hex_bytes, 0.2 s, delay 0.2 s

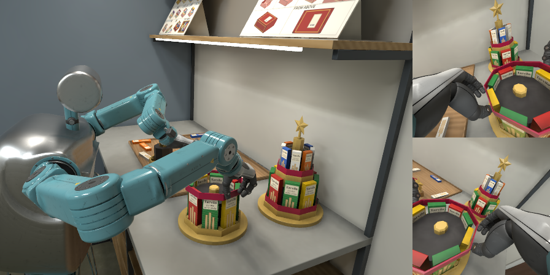R 93 414 747, -12 95 28, 87 -3 49, 31, tips 13 25 124, 20 70 126, 4 71 125. L -20 422 898, 28 92 -26, -72 2 -69, 31, tips 15 -24 124, 21 -71 125, 4 -71 125. Base. Camera 568, 1 32 95, 100 -3 0

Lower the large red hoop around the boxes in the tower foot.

7F080082781181F80FABD8008008008008008008008008007EF8048098097D7805A9D800800800800800800800800800800800800
